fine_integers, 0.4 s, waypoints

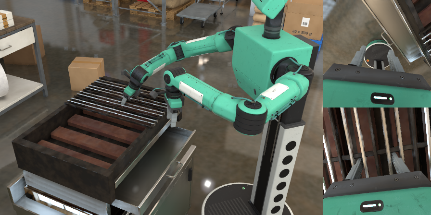R 652 -380 997, 32 -30 -90, -69 -72 0, 72. L 566 108 1162, 5 -2 -100, -9 -100 1, 56. Camera 1018 1314 2017, -27 -81 -52, -95 32 1
65225,-37990,99691,26949,-10895,6288,7157,56560,10786,116207,31216,-1399,810,5587

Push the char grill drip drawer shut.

63841,-36756,103879,26963,-10899,6251,7157,52910,9141,105339,30278,-4419,2612,4022
